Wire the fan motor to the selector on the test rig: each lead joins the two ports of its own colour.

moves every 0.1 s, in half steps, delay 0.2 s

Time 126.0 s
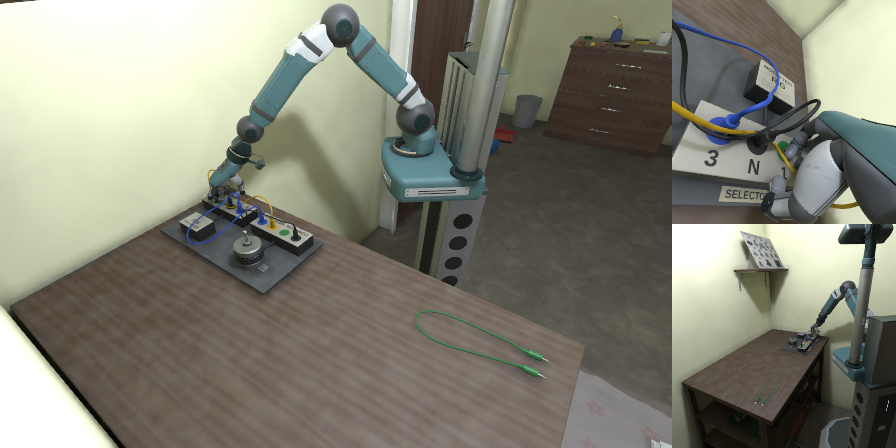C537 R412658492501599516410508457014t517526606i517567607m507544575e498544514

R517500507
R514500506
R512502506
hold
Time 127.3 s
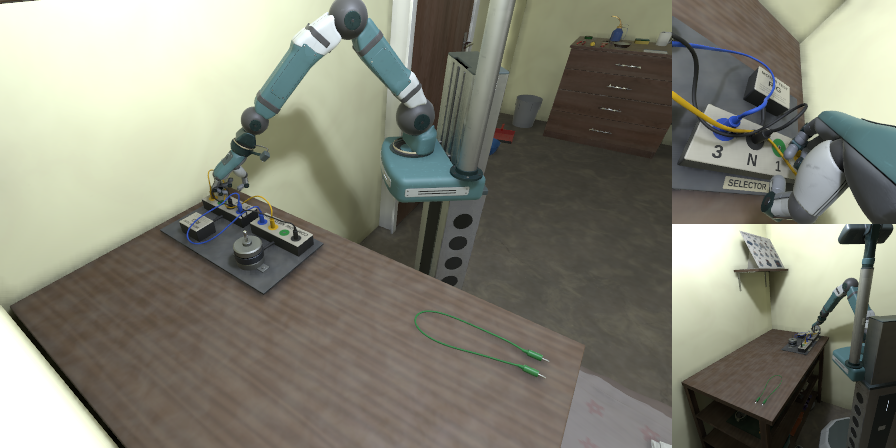C537 R416652493502599516410509457014t517526606i517568608m507544575e504539516

R500496500
hold
hold
R494508496
R486514494
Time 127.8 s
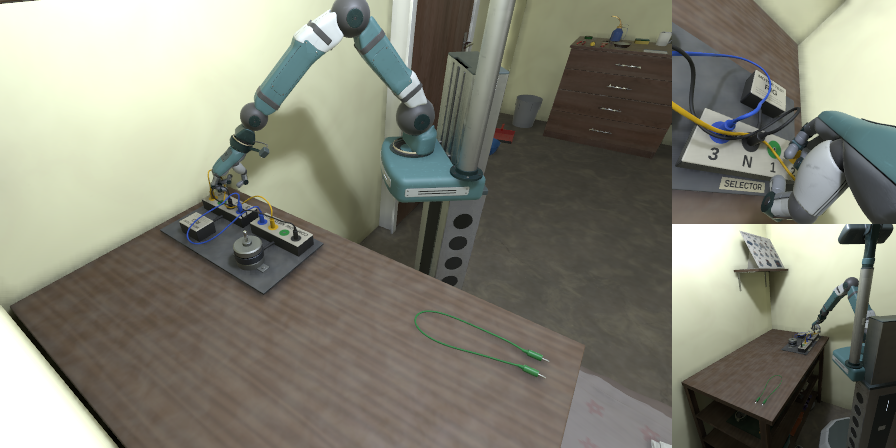C537 R416650493502599516410509457014t517526606i517568607m507544575e505538516

R482518491
R482516491
R483516493
R483516493
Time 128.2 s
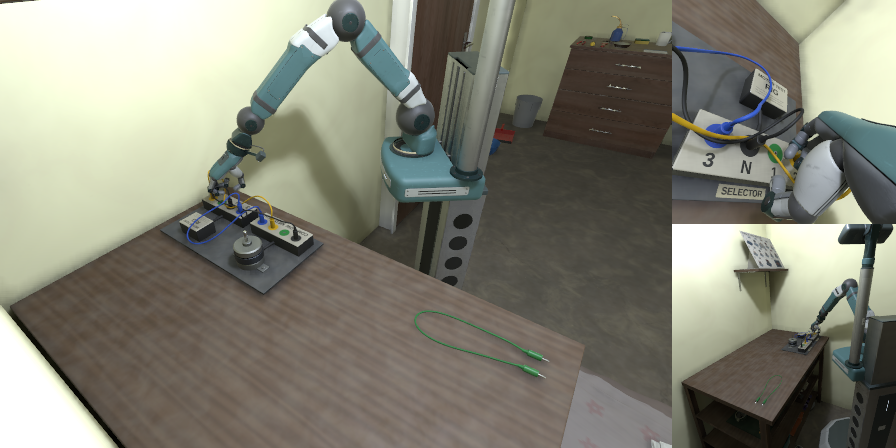C537 R413653492502599516410509457014t517526606i517568607m507544575e502540515

R488520494
R496520497
R507516501497502499500
R516510501497506499500
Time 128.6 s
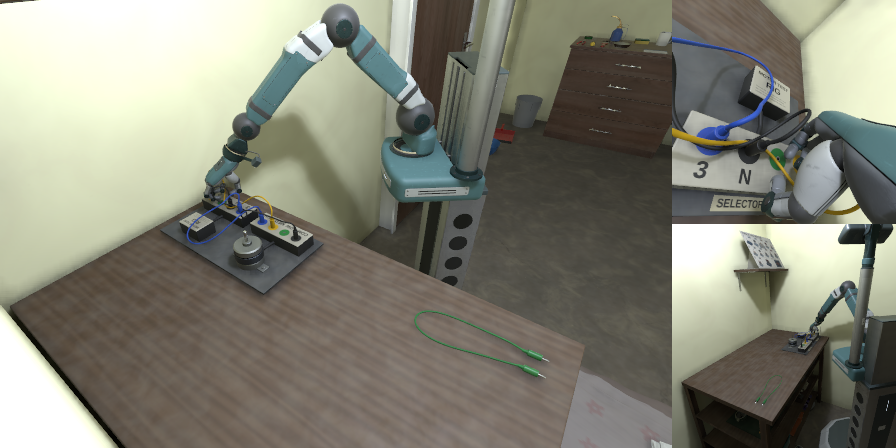C537 R410656491502599516410509457014t517526606i517568607m507544575e499543514

R521504503495508498500
R523502502494510496500
R523502502491516495500
R525502501489520496500i500500501
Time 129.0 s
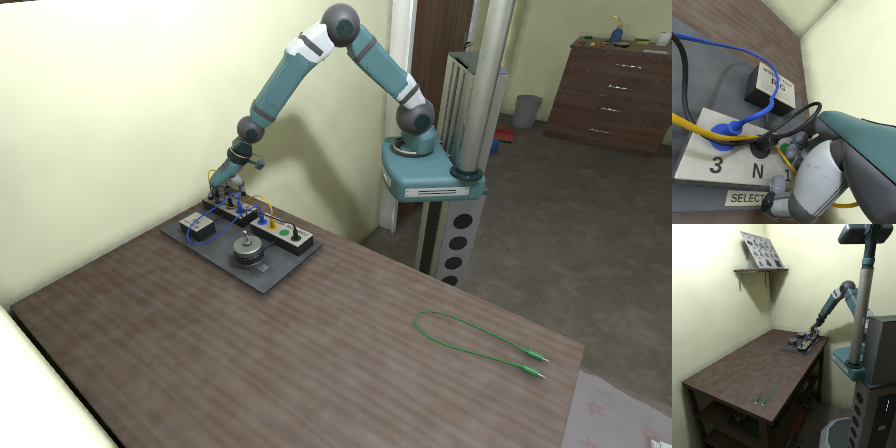C537 R413658491503599514409509460014t517526606i517568607m507544575e499543514

R525500501487522495500
R526500499485524496500i500499501
R522502496482528495500
R522502494482528495500
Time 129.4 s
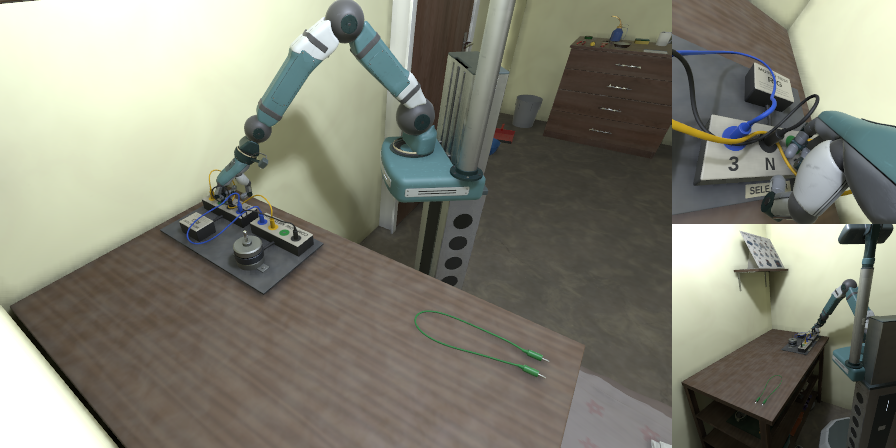C537 R419658491508600504404508474015t517526606i517568608m507544575e501541515

R518502496485524496500i500499500
R513502496488518499500
R508502498
hold
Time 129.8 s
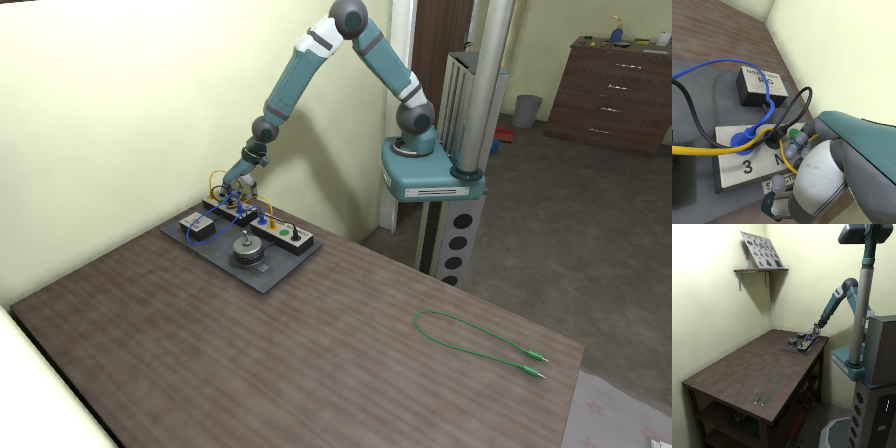C537 R423659489509599490401508491014t517526606i517568608m507544575e504539515

hold
hold
R493498503506490499500
R484496508513480500500
R480486510516476501500i500500499
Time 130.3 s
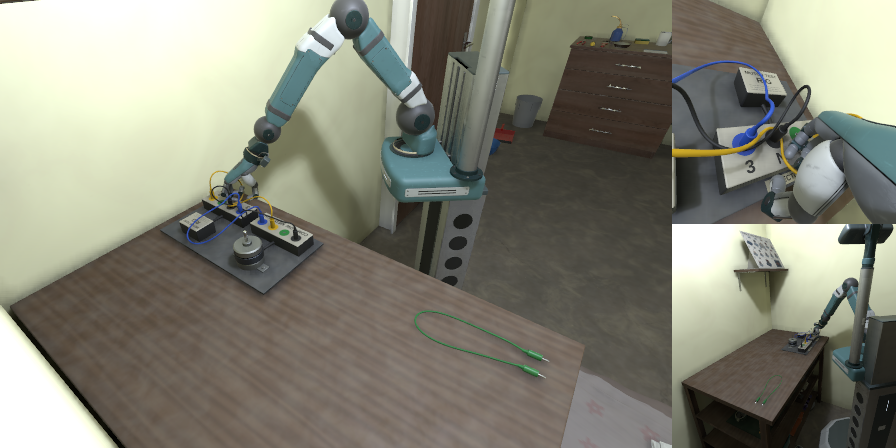C537 R423659489509599489401508493014t517526606i517567608m507544575e504539515

R482478509515476504500i500500499
R484470508513478505500
R486468507512480503500
R487472504510484502500
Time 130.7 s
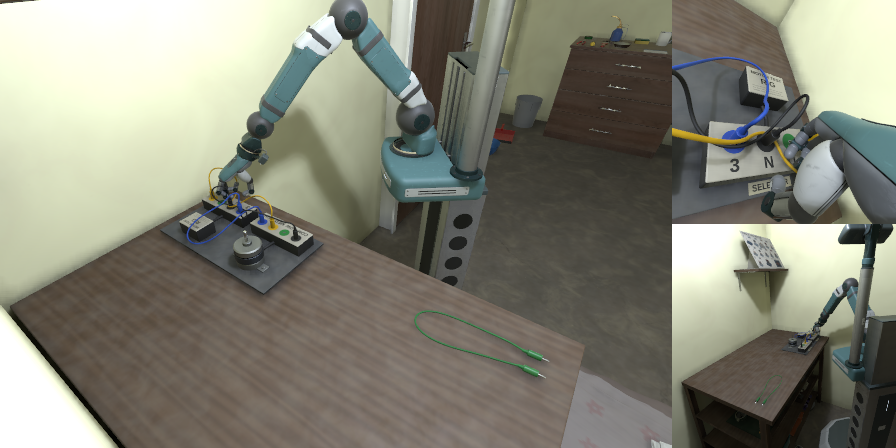C537 R420655491508600502403508477014t517526606i517567607m507544575e504539515

R491480504508488503500
R496490502
hold
R500498500
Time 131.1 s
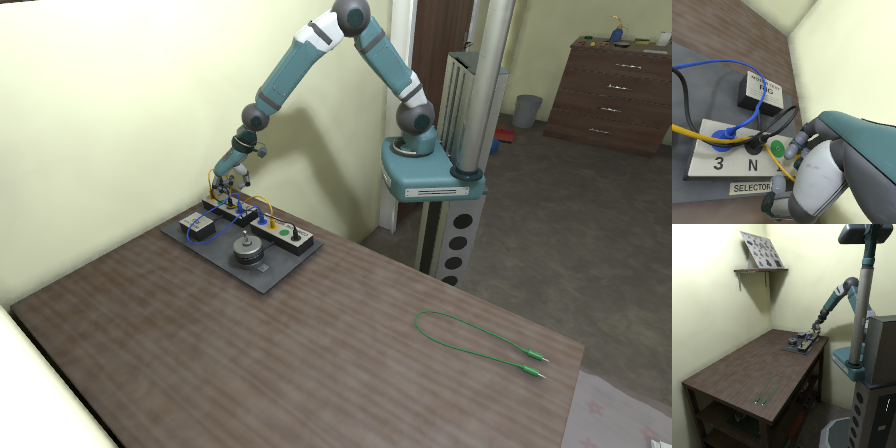C537 R417650493506599509406509467014t517526606i517567607m507544575e505538516

hold
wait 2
R500476500
R500444500
R504408498
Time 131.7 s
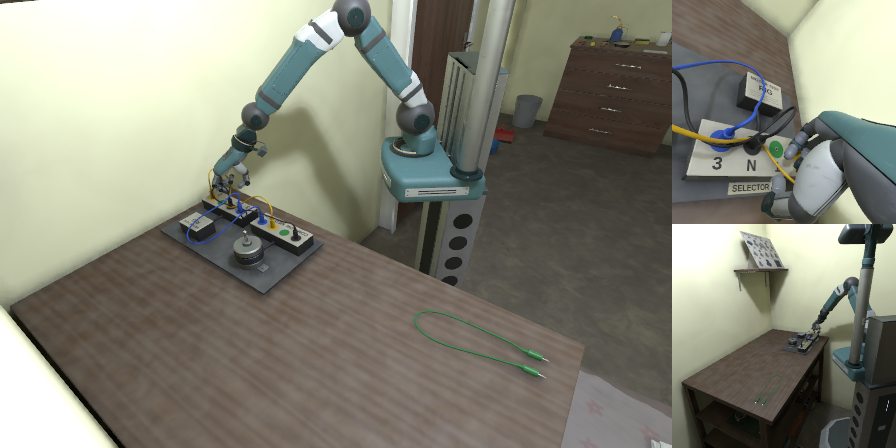C537 R417650493506599509406508467014t517526606i517567607m507544575e505538516

R512390492500498500500
R537398471497498499500
R564420449494496501500
R586456434492494502500
